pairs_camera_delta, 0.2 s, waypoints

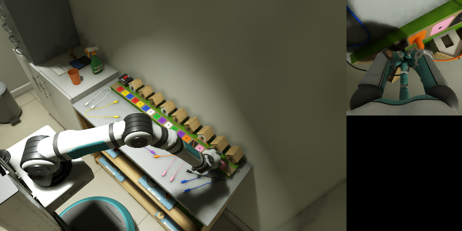R 229 225 1314, 37 2 93, 35 -93 -12, 11, tips 0 -13 147, 13 -5 147, 8 11 147, -9 11 147, -13 -4 147. Base. Camera 1203, 6 -64 -77

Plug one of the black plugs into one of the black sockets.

position x=-3 y=+6 z=-1 rotation rx=+6.2 ry=+3.3 rz=-2.3 grip=-11 thumb thumb_x=+0 thumb_y=+0 thumb_z=+0 index index_x=+0 index_y=+0 index_z=+0 middle middle_x=-10 middle_y=-2 middle_z=-4 ring ring_x=+8 ring_y=-2 ring_z=-3 little little_x=+0 little_y=+0 little_z=+0
